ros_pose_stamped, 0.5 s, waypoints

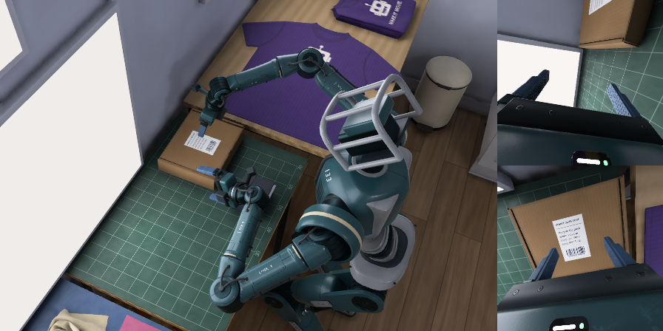R 613 -107 145, 23 1 -97, 7 -100 1, 86. L 477 131 168, 89 -15 -42, -42 7 -91, 110. Base. Camera -16 1007 1579, 23 -56 -79, -89 -45 6
right_pose: {position: {x: 0.6129, y: -0.1067, z: 0.1453}, orientation: {x: 0.993, y: 0.037, z: 0.116, w: 0.001}}
right_gripper: {position: 0.0860}
left_pose: {position: {x: 0.4771, y: 0.1307, z: 0.1675}, orientation: {x: -0.545, y: 0.645, z: -0.409, w: 0.347}}
left_gripper: {position: 0.1100}
base: {forward: 0.0000, left: 0.0000, turn_left: 0.000}

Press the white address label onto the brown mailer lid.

right_pose: {position: {x: 0.5500, y: -0.1390, z: 0.1711}, orientation: {x: 0.993, y: 0.037, z: 0.111, w: 0.001}}
right_gripper: {position: 0.0960}
left_pose: {position: {x: 0.4770, y: 0.1309, z: 0.1675}, orientation: {x: -0.545, y: 0.645, z: -0.409, w: 0.347}}
